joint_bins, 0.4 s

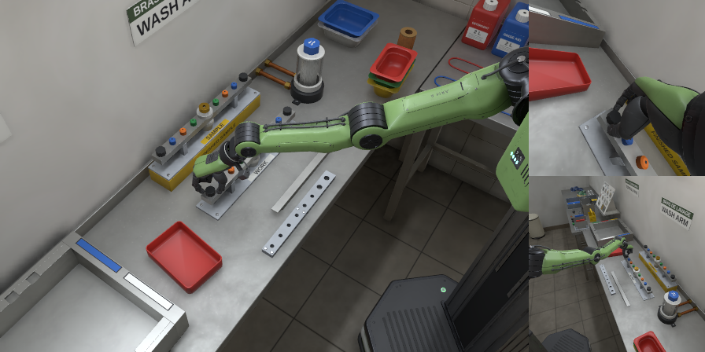R joints 57 8 28 -49 8, 752 -267 78, 0 0 -100, 97 -23 0, 18, tips 14 23 124, 18 69 126, 6 45 70, -11 42 61. Torso joints 776. Base. Camera 736 567 1183, -10 -61 -79, -99 14 1

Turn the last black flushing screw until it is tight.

128 128 128 128 128 0 126 139 128 131 117 127 128 128 128 128 128 128 128 128 128 128
